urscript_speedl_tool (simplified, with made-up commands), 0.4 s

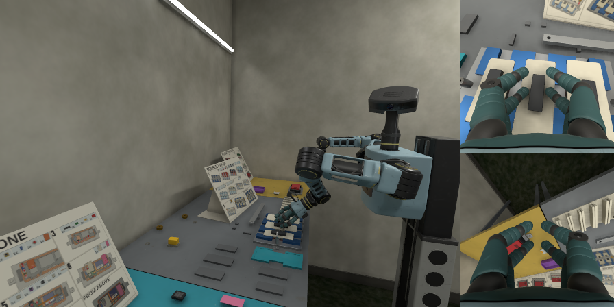R 528 359 1511, -13 98 12, -69 0 -72, 12, tips 19 -14 131, 19 14 131, -19 14 131, -19 -14 131. L 239 472 1096, -75 64 15, 19 0 98, 25, tips 19 21 132, 19 -21 131, -19 -22 131, -19 22 131. Base. Camera 521, 0 15 99, 100 -2 0

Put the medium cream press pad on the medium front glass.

right: speedl(in_tool([-0.020, 0.092, 0.022, 0.01, 0.04, 0.25]), a=5)
right: rq_move(174)
right: set_thumb([0.000, -0.030, 0.000])
right: set_index([0.000, 0.031, 0.001])
right: set_middle([0.000, 0.031, 0.000])
right: set_ring([0.000, -0.031, 0.001])
left: speedl(in_tool([0.063, 0.001, -0.054, 0.00, 0.00, 0.00]), a=5)
left: rq_move(195)
left: set_thumb([0.000, 0.000, 0.000])
left: set_index([0.000, 0.000, 0.000])
left: set_middle([0.000, 0.000, 0.000])
left: set_ring([0.000, -0.003, 0.000])
set_base([0.000, 0.000, 0.000])
